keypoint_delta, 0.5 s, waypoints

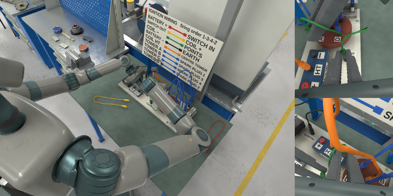R 79 855 749, 26 73 63, 94 -3 -35, 12. L 13 905 727, 58 69 -42, -57 -2 -82, 12. Base. Camera 1005, 0 80 61, 100 -1 0

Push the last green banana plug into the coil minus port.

R511537526520495499497497504 L512506491506501509493500490 B500500500
